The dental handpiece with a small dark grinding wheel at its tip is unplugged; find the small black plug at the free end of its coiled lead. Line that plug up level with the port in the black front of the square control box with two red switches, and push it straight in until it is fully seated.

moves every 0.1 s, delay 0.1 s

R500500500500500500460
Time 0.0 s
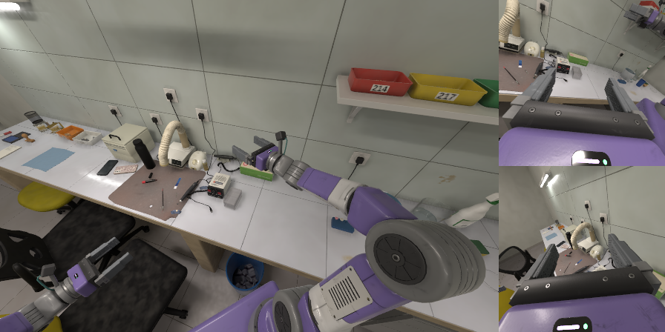C545 R499598381431507572573510568094e561563274 L398651310557507582581480445094e399585236

R498502500501498499460
R494506500503495496460
R489512501505492493460
R485518502507489491460
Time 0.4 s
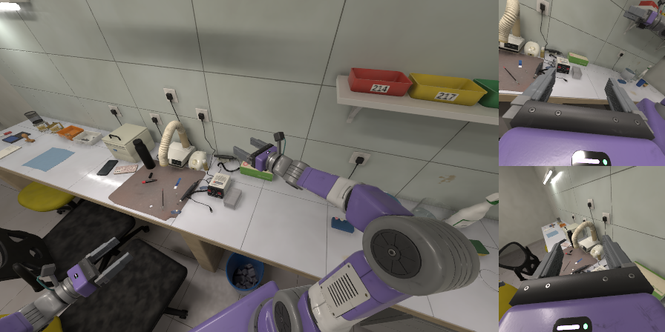C545 R496601382427508568568503573060e561564278 L398651310557507582581480445094e399585236

R482521502508486490472
R480523502509486490500
R480524502509486490500
R481524502508486490500
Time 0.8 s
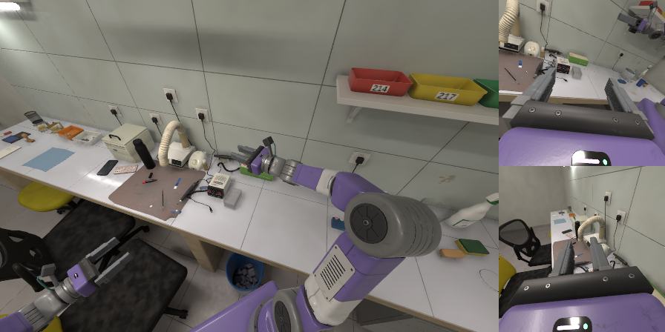C545 R488611382416512553551483585032e558566290 L398651310557507582581480445094e399585236

R481524501508487489500
R481524501509487489500
R481524501509486490500
R482525502508486490500
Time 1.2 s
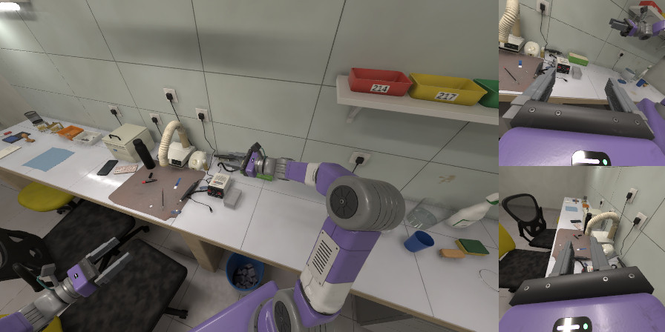C545 R480621383409520537528465589032e554569302 L398651310557507582581480445094e399585236

R483525502508487490500
R483525501508487489500
R483525501508487489500
R484526501508486490500
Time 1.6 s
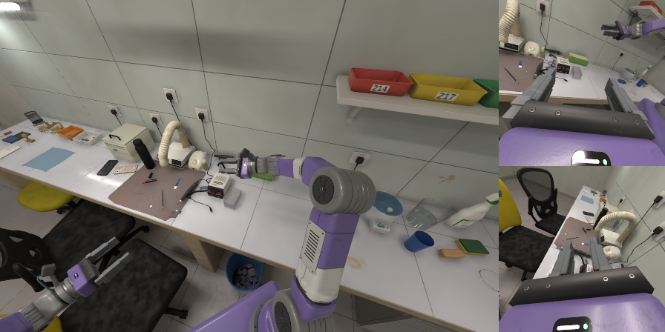C545 R472632384408532521504452588032e549574312 L398651310557507582581480445094e399585236

R484526501508486490500
R484526502508487490500
R485526502509487489500
R486527501509487489500
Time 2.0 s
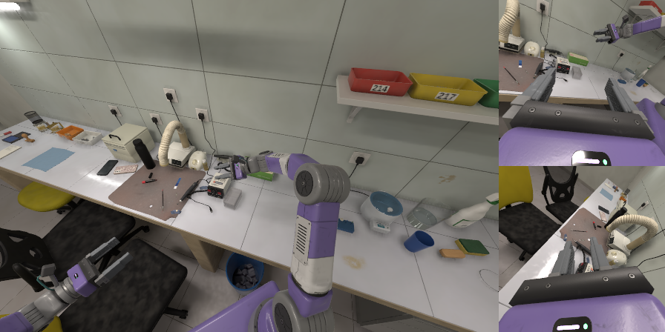C545 R465644384410544507478443579032e543580320 L398651310557507582581480445094e399585236

R486527501508487490500
R486527502508487490500
R487527502509486489500
R487527502509486489500
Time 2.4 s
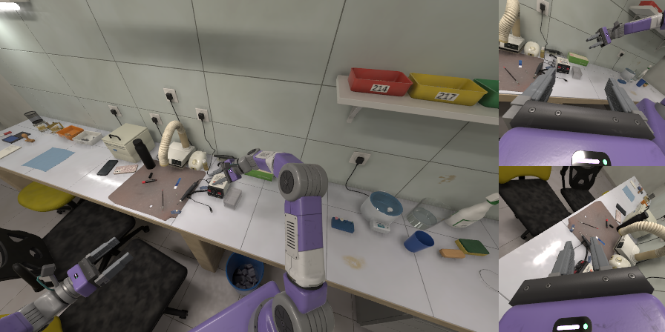C545 R459655385418557496454439564032e534587327 L398651310557507582581480445094e399585236

R488528502508487490500
R488528502508487490500
R489528502509487490500
R490528502509487489500
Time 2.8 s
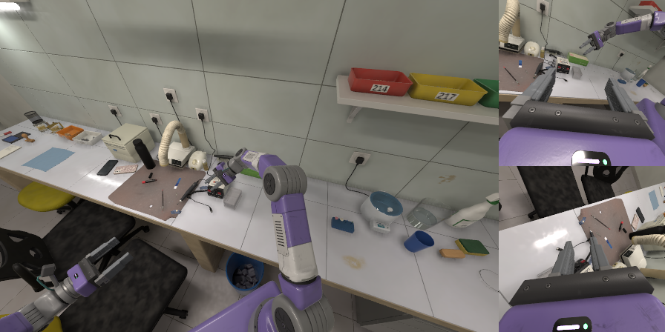C545 R454668386430570488433441545032e525594332 L398651310557507582581480445094e399585236

R490528502508487489500
R491528503508487490500
R491529503508487490500
R492529503509486489500
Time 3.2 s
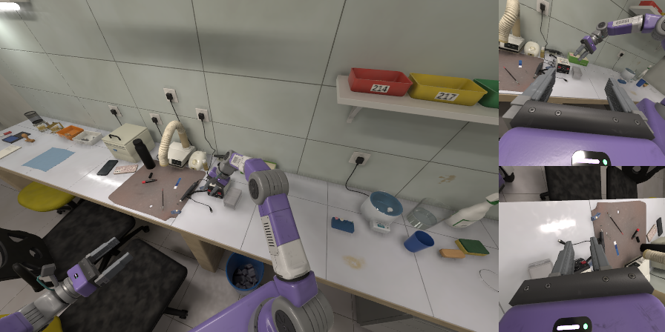C545 R450680387445582485417448523032e514603334 L398651310557507582581480445094e399585236

R493529502509486489500
R493529502509487490500
R495529503509487490500
R495529503508487490500
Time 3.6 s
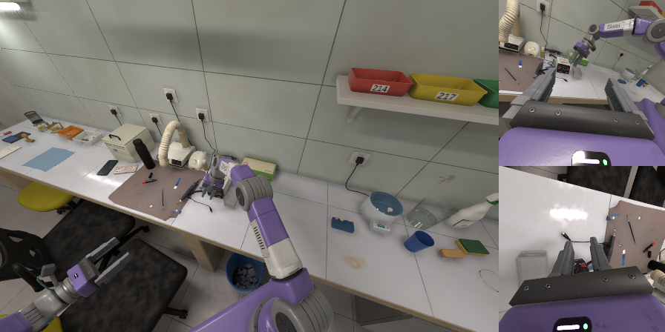C545 R447693388461591486408461498032e504612335 L398651310557507582581480445094e399585236

R497529503508487489500
R497529502509486489500
R499526503509486490500
R499523503509487490500
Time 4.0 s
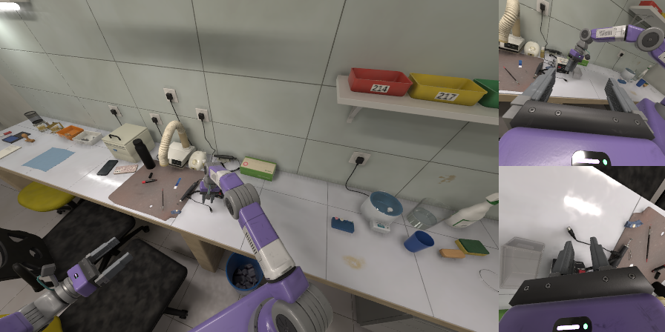C545 R446705389479597492406477474032e496622334 L398651310557507582581480445094e399585236

R501520503509487490500
R501516502508487490500
R502511502507489491500
R501508501506491493500
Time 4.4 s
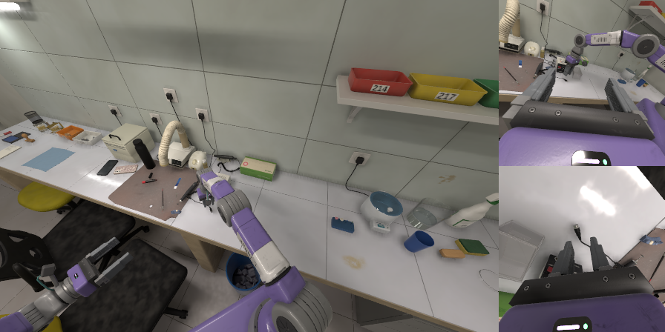C545 R447712390494600501411495456032e490627331 L398651310557507582581480445094e399585236

R501505501504494496500
hold
hold
R500502500
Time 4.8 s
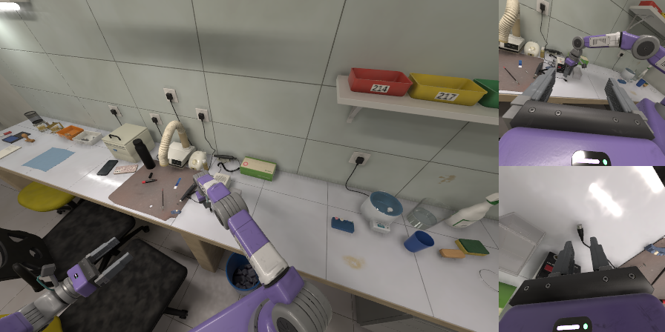C545 R447713390497600504413500451032e488627330 L398651310557507582581480445094e399585236

R501510499500500499500
R502519499499500499500
R501524500
R501524501499500500500
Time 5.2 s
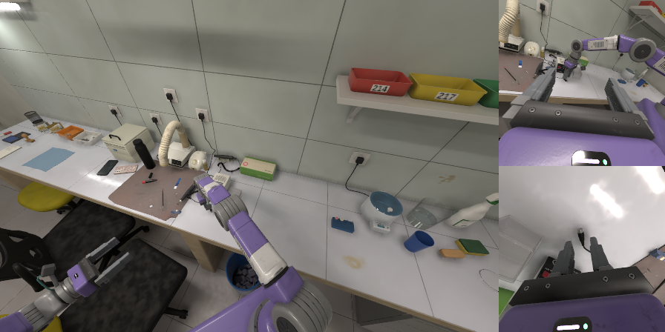C545 R448720390498600504413500451032e488633331 L398651310557507582581480445094e399585236

R500518500
R500509500
R500503500
hold
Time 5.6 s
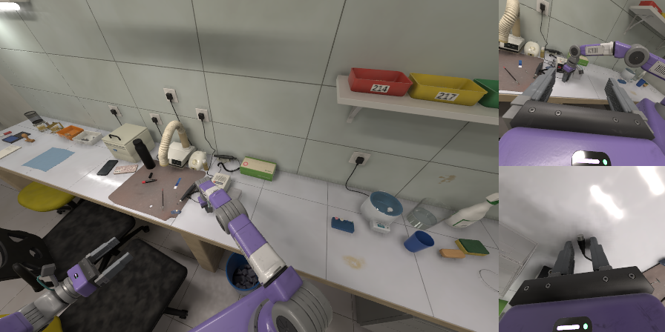C545 R448725390498600503413500451032e488638331 L398651310557507582581480445094e399585236

R500501500
R500501500500500500468
hold
hold
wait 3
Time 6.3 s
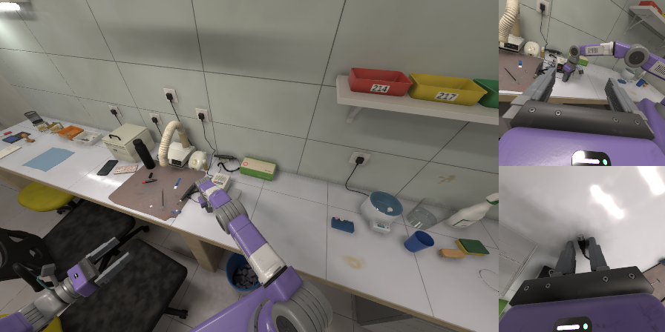C545 R448725390498600503413500451020e488638331 L398651310557507582581480445094e399585236

hold
hold
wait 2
R501498501500498500500
R501495501500495499500
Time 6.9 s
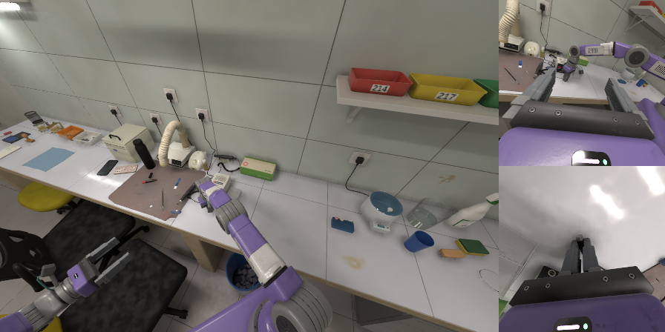C545 R448725390498600503413500451011e488638331 L398651310557507582581480445094e399585236

R501493501501489499500
R501493501501484499500
R502494502501481498500
R503495503502481498500
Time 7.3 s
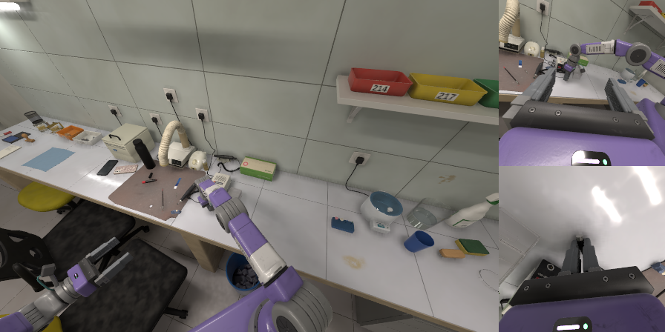C545 R448722391499600504424502435011e488636332 L398651310557507582581480445094e399585236

R503496503502481499500
R502496502502480499500
R503497503502480498500
R503497503502481499500
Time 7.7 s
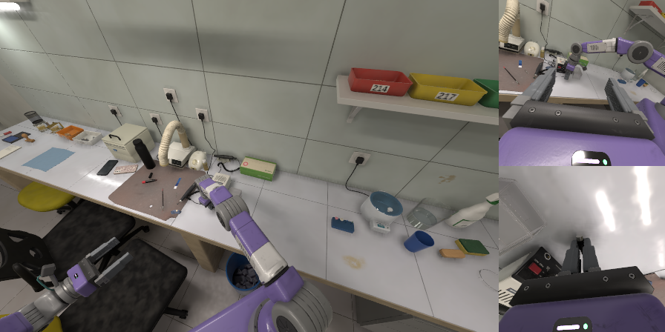C545 R449721392500600507446505416011e489632332 L398651310557507582581480445094e399585236

R503499503501481499500
R503498504502481499500
R503499504502481499500
R503499504502481500500
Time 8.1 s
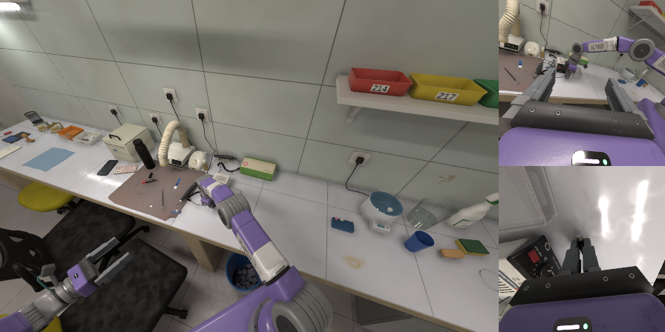C545 R451720393499600509473509404011e491630333 L398651310557507582581480445094e399585236

R503500503502481500500
R503499504502480500500
R503499504502480500500
R503500504502481500500
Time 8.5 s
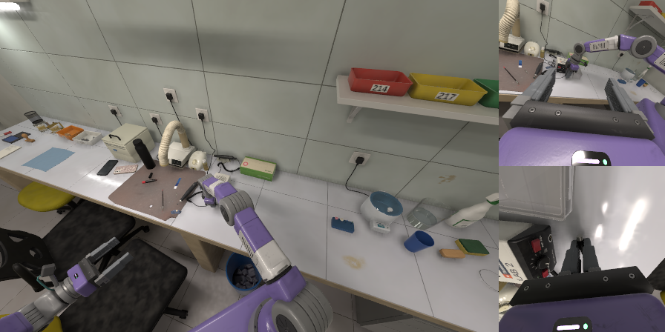C545 R452720395496599511502511401011e494628334 L398651310557507582581480445094e399585236

R502500503502481500500
R503501504502481500500
R503501504502481501500
R502501504502481501500
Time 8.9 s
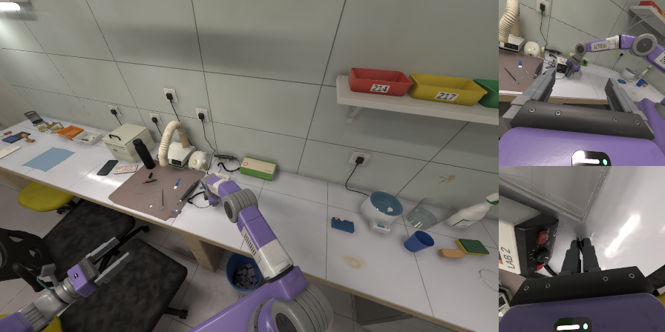C545 R453720397493599513527514405011e496627336 L398651310557507582581480445094e399585236

R502501503502481501500
R502501503502480501500
R502501504502480501500
R501502504501481501500
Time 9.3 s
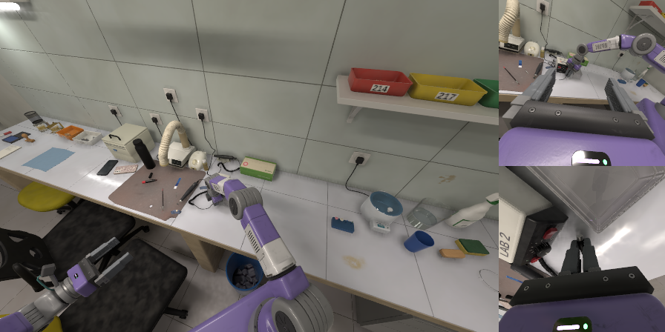C545 R454720398488598513553517417011e501627338 L398651310557507582581480445094e399585236

R501503503501481502500
R501503503501481502500
R501502503502481502500
R501502503502481502500
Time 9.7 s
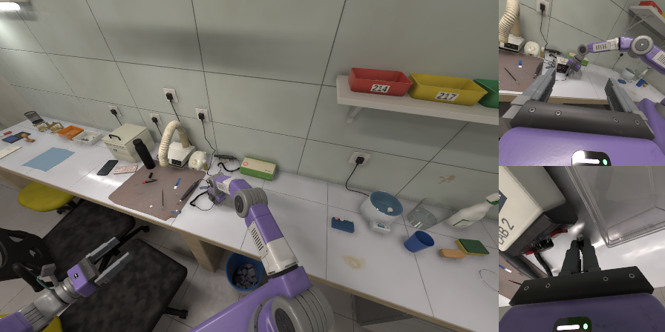C545 R454721399482598510575520436011e505630340 L398651310557507582581480445094e399585236

R501502502501480502500
R501502501501481501500
R500502501501484501500
R500500501500488501500
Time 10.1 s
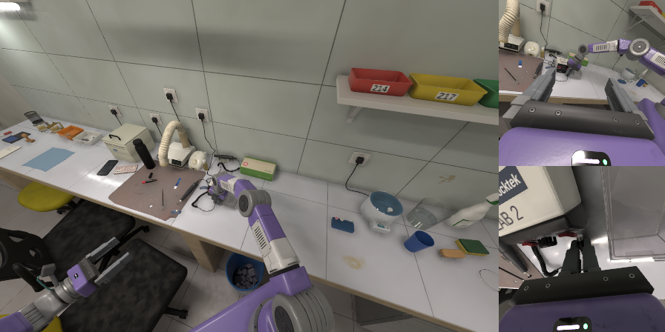C545 R455722400477597506590523464011e508635342 L398651310557507582581480445094e399585236

R500500500500494501500
hold
hold
hold
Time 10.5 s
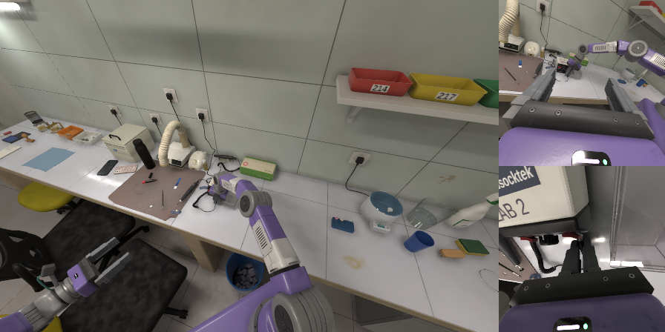C545 R455722401476597504593524471011e509635342 L398651310557507582581480445094e399585236

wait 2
R500500502
R501500504500499500500
R501501504
R501500504
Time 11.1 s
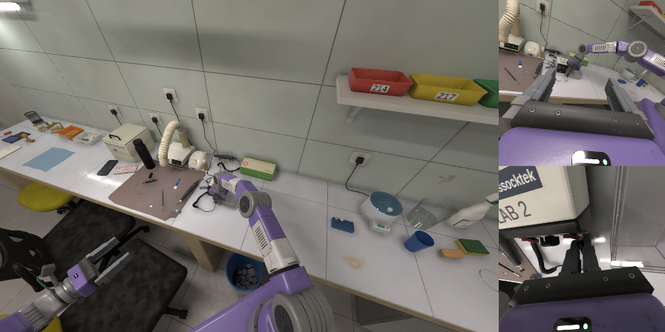C545 R455722402476597504593524472011e508637342 L398651310557507582581480445094e399585236

R501500503
R501500503
R501500503
R501500503
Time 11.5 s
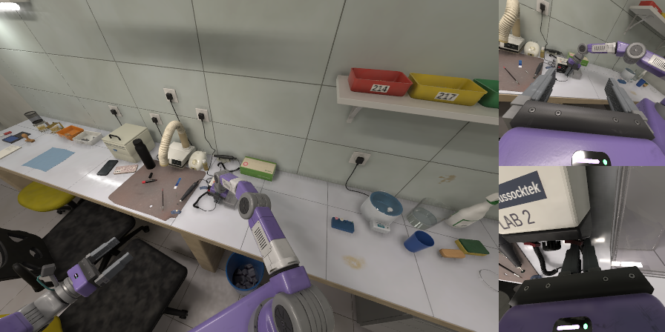C545 R455722403476597504593524472011e508639342 L398651310557507582581480445094e399585236

hold
hold
hold
R500500500
R500500498
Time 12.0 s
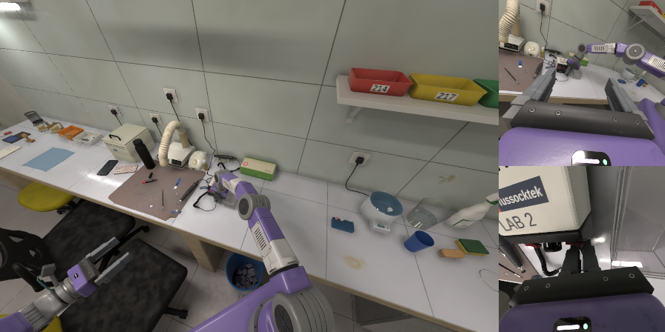C545 R455722403476597504593524472011e508640342 L398651310557507582581480445094e399585236

hold
R499500498
hold
hold
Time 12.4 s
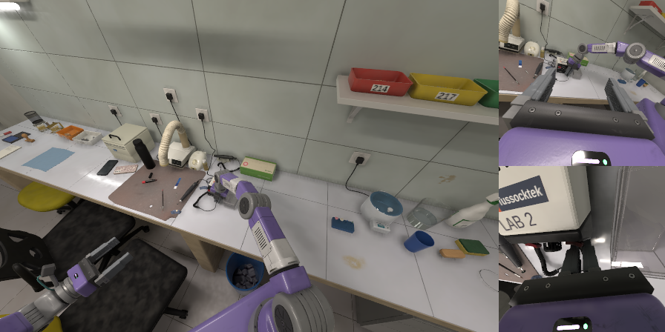C545 R455722403475597504593525472011e508639342 L398651310557507582581480445094e399585236

hold
R500500499499500500510
R500500499499500500508
R500500500500500499500
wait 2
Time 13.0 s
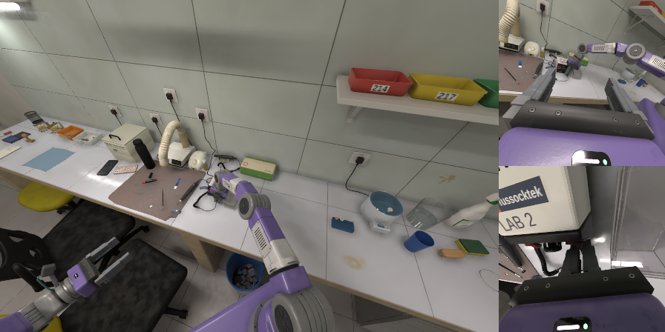C545 R455722403476597504593524472019e507639342 L398651310557507582581480445094e399585236

hold
R500499499
R501493498
R502486497
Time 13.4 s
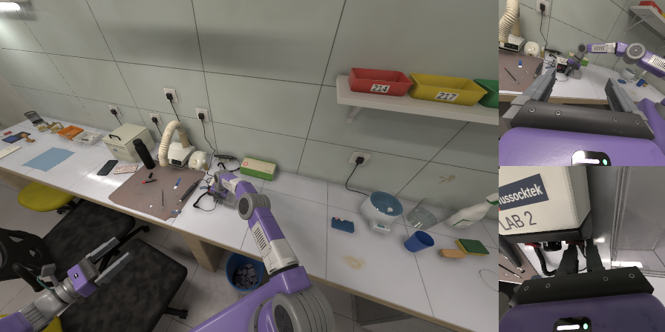C545 R456721403476597504593524472019e508638342 L398651310557507582581480445094e399585236

R503476494
R503468491500500500528e508461498
R504460490
R506456489500500500540
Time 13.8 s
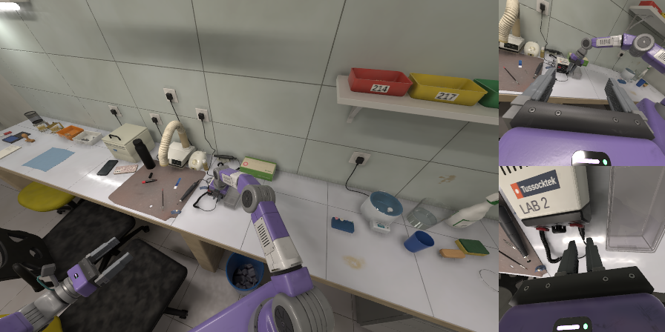C545 R457708399476597504593524471019e512622341 L398651310558507582581480445094e399586236

R505457489499500500540
R504462490499500500540
R503472492500500500540
R502481495500500500540
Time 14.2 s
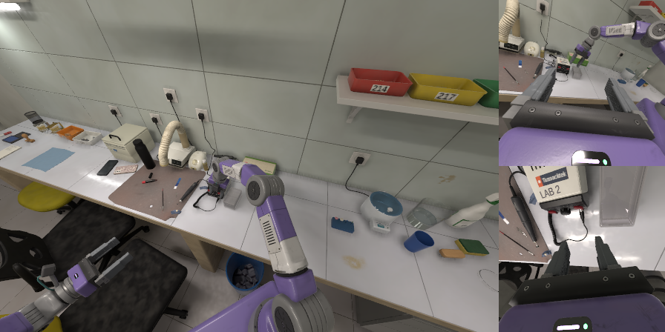C545 R459692395476597505593524471063e516608338 L398651310557507582581480445094e399586236

R501491498499500500531
hold
hold
hold
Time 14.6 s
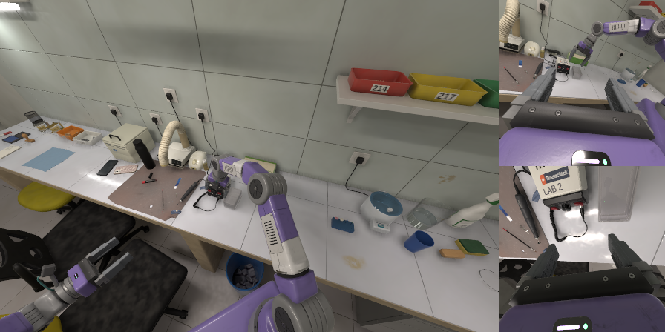C545 R459690395476597504593524471094e517607337 L398651310557507582581480445094e399586236

hold
hold
hold
hold
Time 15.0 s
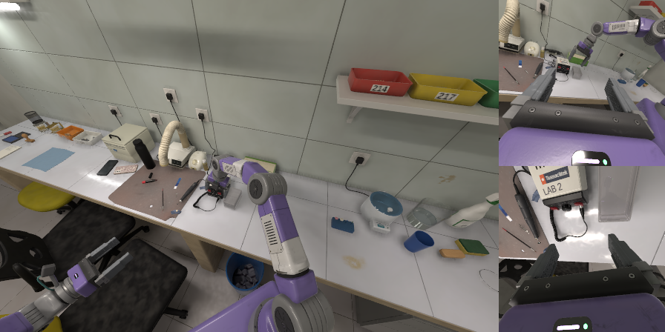C545 R459690395476597504593524471094e517607337 L398651310557507582581480445094e399586236

hold
hold
hold
hold
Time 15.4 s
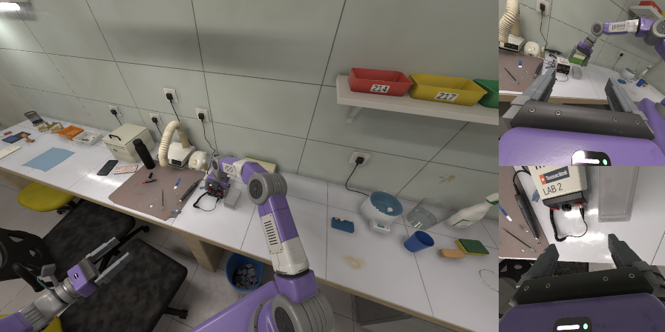C545 R459690395476597504593524471094e517607337 L398651310557507582581480445094e399586236

done
